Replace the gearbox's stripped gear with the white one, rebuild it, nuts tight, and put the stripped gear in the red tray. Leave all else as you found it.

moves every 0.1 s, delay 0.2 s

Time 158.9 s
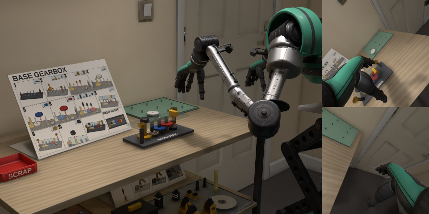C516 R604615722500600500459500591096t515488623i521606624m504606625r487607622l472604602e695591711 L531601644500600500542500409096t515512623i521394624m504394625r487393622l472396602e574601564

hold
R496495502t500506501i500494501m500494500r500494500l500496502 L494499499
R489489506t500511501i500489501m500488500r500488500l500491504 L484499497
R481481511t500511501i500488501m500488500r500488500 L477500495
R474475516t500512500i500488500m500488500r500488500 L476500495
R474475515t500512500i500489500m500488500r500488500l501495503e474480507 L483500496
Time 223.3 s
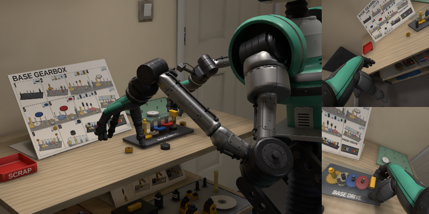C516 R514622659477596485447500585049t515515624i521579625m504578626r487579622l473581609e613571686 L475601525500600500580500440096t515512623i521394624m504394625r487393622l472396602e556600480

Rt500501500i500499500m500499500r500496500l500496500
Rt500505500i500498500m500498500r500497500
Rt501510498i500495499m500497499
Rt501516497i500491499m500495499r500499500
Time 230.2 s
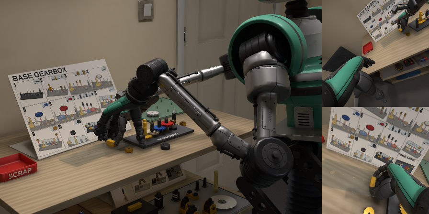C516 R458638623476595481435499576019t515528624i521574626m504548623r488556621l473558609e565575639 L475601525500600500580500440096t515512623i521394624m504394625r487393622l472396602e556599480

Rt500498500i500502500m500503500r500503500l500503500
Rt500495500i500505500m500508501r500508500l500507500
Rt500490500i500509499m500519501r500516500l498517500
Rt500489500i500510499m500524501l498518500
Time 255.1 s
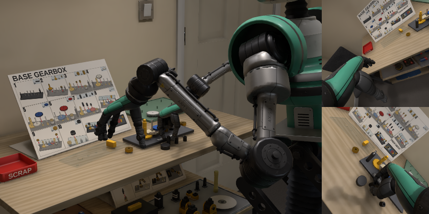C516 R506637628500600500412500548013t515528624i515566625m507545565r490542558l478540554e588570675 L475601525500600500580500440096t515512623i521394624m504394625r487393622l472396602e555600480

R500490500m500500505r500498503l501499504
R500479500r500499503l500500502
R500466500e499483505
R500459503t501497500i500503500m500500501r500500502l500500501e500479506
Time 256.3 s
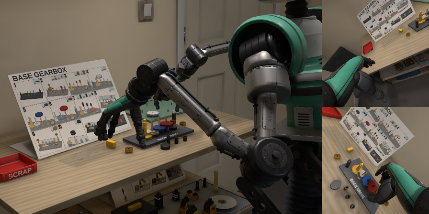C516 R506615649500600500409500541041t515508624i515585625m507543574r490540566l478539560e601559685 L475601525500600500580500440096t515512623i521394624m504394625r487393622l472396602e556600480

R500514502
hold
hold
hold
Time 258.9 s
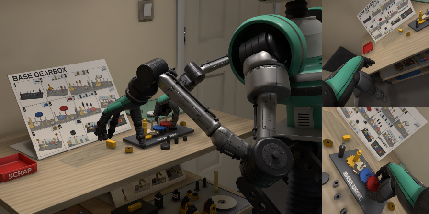C516 R505632654500600500408500540028t515517624i515576625m507543571r490540564l479539558e601565684 L475601525500600500580500440096t515512623i521394624m504394625r487393622l472396602e556600480

R500473500m500500497l500500498e501485504
R500471501m500500497r500500497l500500498
R497472504500501500500
R492475510500502500500t502518497m500500497r500501497l500501498
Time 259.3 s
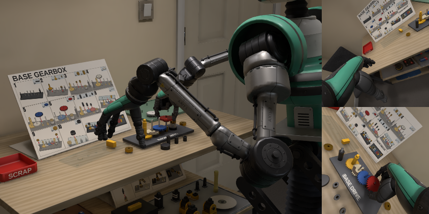C516 R505622654500600500408500540028t515517624i515576625m507544568r490540560l479540555e602560685 L475601525500600500580500440096t515512623i521394624m504394625r487393622l472396602e556600480

R483493522500503500500
R475511533500503500500
R471524538500504500500m500501498r499501498l500501498e485507491
R471525538500504500500e482507489
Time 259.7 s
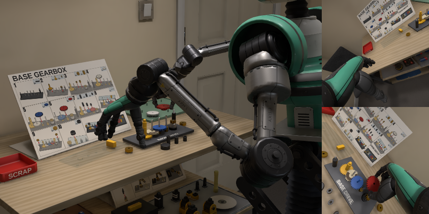C516 R500617660500600500410500543028t515517624i515576625m507544565r490541558l479541553e599559685 L475601525500600500580500440096t515512623i521394624m504394625r487393622l472396602e556600480

R476528531500504500500e483510488
R483531523500503501500m500501499r500502499
R490531512
R496527505
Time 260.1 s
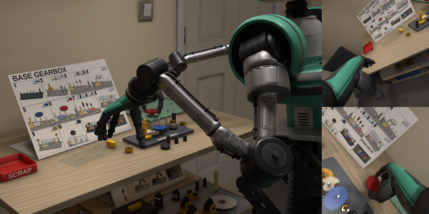C516 R489630675501600500412501548029t515517624i515576625m507545563r490542556l478542551e592563680 L475601525500600500580500440096t515512623i521394624m504394625r487393622l472396602e556599480

R500516501
R501506500
hold
hold
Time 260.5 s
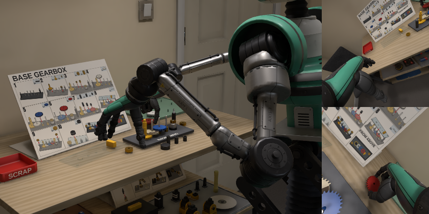C516 R488637677500600500412500548029t515517624i515576625m507545563r490543556l478542551e591567678 L475601525500600500580500440096t515512623i521394624m504394625r487393622l472396602e556599480

R500503500
R499507500
R499508500
R499507500t501514498i501486498
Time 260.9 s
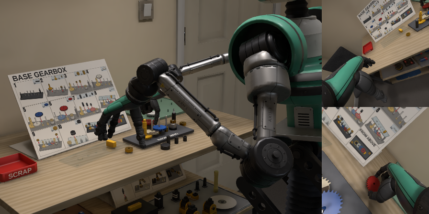C516 R488638677500600500412500548029t515517624i515576625m507545563r490543556l478542551e591568678 L475601525500600500580500440096t515512623i521394624m504394625r487393622l472396602e556599480

R500504500t500505500i500495500
Rt500499500i500501500
Rt500499500i500501500
Rt500498500i500502500
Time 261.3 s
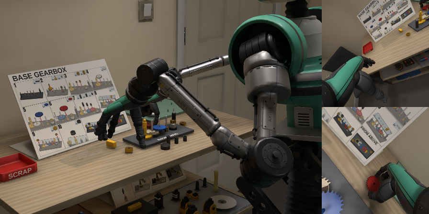C516 R488640677500600500412500548031t515515624i515577626m507545563r490543556l478542551e591569677 L475601525500600500580500440096t515512623i521394624m504394625r487393622l472396602e556599480

Rt500498500i500502500
Rt500494500i500505500m500499502r500499501l500499501
Rt500493500i500507500m500499505r500499502
Rm500499506r500498506l501498505
Rm500500506r500499504l501499504
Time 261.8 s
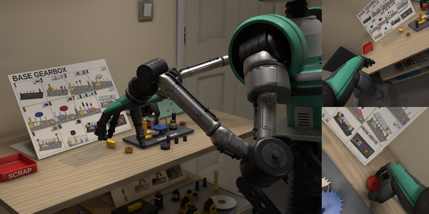C516 R488640677500600500412500548037t515512624i515581626m507545564r490543556l478541551e591569677 L475601525500600500580500440096t515512623i521394624m504394625r487393622l472396602e556599480

R500498500m500500506r500497505
R500488500m500499505r500498504l501499503
R500475500
R500460499t500501500l500499503e503480508
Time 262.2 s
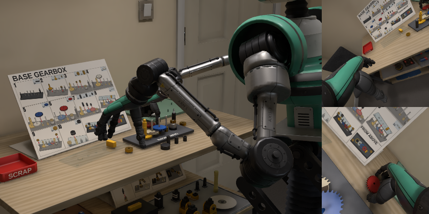C516 R488639677500600500412500548043t515507624i515586626m507544572r490539563l479539556e591568677 L475601525500600500580500440096t515512623i521394624m504394625r487393622l472396602e556599480

R502452497r500501501e505476510
R506452485500499500500m500500501r500501501e505477509
R511461472500497499500r500501501l500501501
R515475459500496499500r500501501
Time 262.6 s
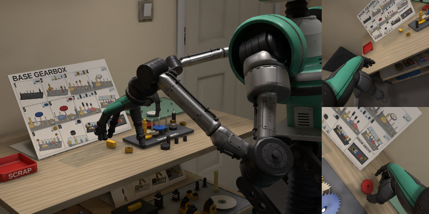C516 R489621675499600500412499548042t515508624i515586626m507543574r490540565l478538559e593560681 L475601525501600500580500440096t515512623i521394624m504394625r487393622l472396602e556600480

R519490452500496499500
R519499449500495500500
R517504454500495500500e497503498
R511514469e496504497
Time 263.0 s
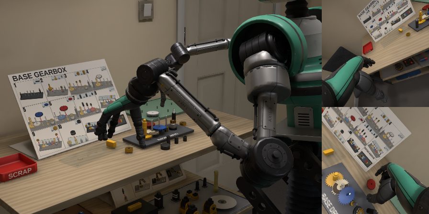C516 R495615656499600501409499542042t515508624i515586626m507543574r490541566l478539560e595558682 L475601525500600500580500440096t515512623i521394624m504394625r487393622l472396602e556599480

R505520486
R501516496
R501507500
hold
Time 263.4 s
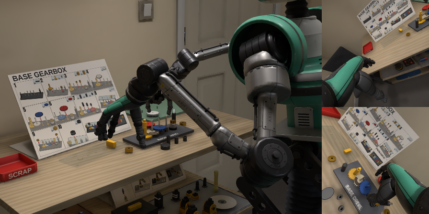C516 R498620648500600501408499540042t515508624i515586626m507543574r490541566l478539560e594560681 L475601525500600500580500440096t515512623i521394624m504394625r487393622l472396602e556599480

hold
R500508500
R501517501499500499500
R501522501
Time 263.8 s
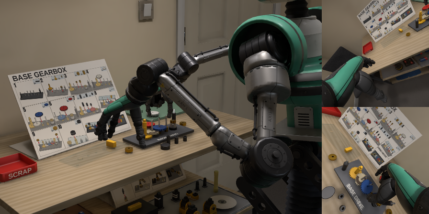C516 R498621648500600501408499540042t515508624i515586626m507543574r490541566l478539560e594561681 L475601525500600500580500440096t515512623i521394624m504394625r487393622l472396602e556599480

R501521500
R500520500
R500517499
R500510500
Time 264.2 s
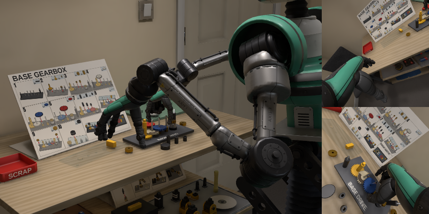C516 R499630648501600500408501540042t515508624i515586626m507543574r490541566l478539560e594565680 L475601525500600500580500440096t515512623i521394624m504394625r487393622l472396602e556599480

hold
Rm499501500
Rt500502500i500498500
Rt500504500i500496500
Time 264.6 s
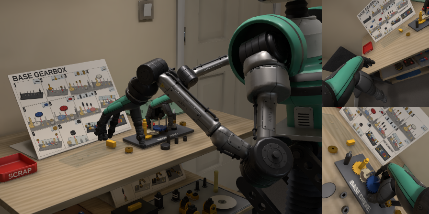C516 R498634648501600500408501540041t515509624i515585626m506544574r490541566l478539560e594567680 L475601525500600500580500440096t515512623i521394624m504394625r487393622l472396602e556599480

Rt500504500
Rt500504500i500496500
Rt500504500i500495500
Ri500495500
Rt500503500i500495500
Rt500504500i500494500
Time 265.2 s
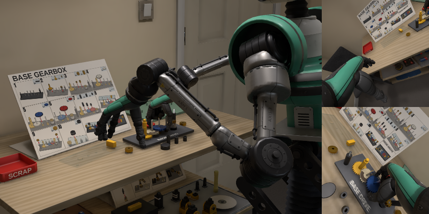C516 R498634648501600500408501540033t515513624i515579626m506544574r490541566l478539560e594567680 L475601525500600500580500440096t515512623i521394624m504394625r487393622l472396602e556599480

Ri500499500
Rt501503500i501496500
Rt501509499i501490498m501500498r500500498l501500498
Rt502515498i502482497m501500497r500500497
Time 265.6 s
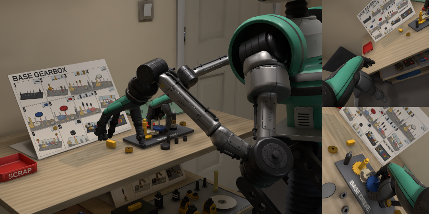C516 R498634648501600500408501540031t515515625i515578626m506544574r490541566l478539560e594567680 L475601525500600500580500440096t515512623i521394624m504394625r487393622l472396602e556599480

R500498500t501517497i501482496l501500497
R501490499t501518497i501481496m500500497r500500497
R501480499m500500497r500500497l500500498e501489504
R501474500m500500497l500500498e501485505
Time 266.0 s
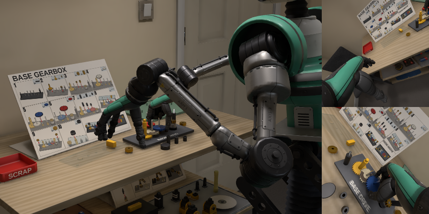C516 R498633648501600500408501540028t515516624i515576625m507544572r490540563l479539557e594566680 L475601525500600500580500440096t515512623i521394624m504394625r487393622l472396602e556599480

R501472500m500500497r500500497l500500498
R502471500
R506471499m500500497r500501497l500501498
R523480495500501500500
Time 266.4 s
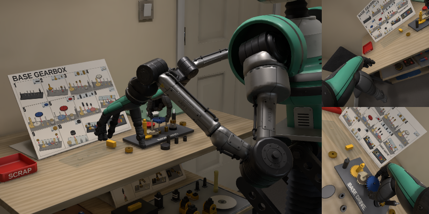C516 R498621648500600500408500540028t515517624i514576625m507544567r490540559l479540554e594561682 L475601525501600500580500440096t515512623i521394624m504394625r487393622l472396602e556600480

R539490492500503500500m500500497l500501498e523494513
R550498491500504500500m500500497r499501498l500501498e529497514
R552500490500504500500e530499512
R551504489500504499500e529502510
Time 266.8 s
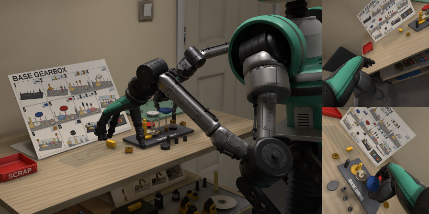C516 R512616645500600500410500543028t515516624i514575625m507544564r490541557l478541552e603558686 L475601525501600500580500440096t515512623i521394624m504394625r487393622l472396602e556600480

R547509490500504499500e525505507
R536519493e519509504
R523528495e512512501
R511533497
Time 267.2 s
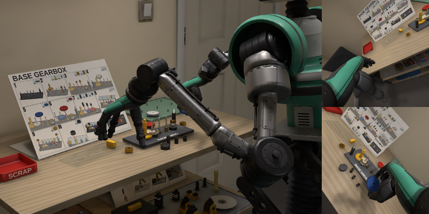C516 R529618641499600500412499547028t515516624i514575625m507544563r490542556l478541551e613560689 L475601525500600500580500440096t515512623i521394624m504394625r487393622l472396602e556600480

R504535499
R501532500
R500526500
R500515499t500518497i503482497m500501500r500501500
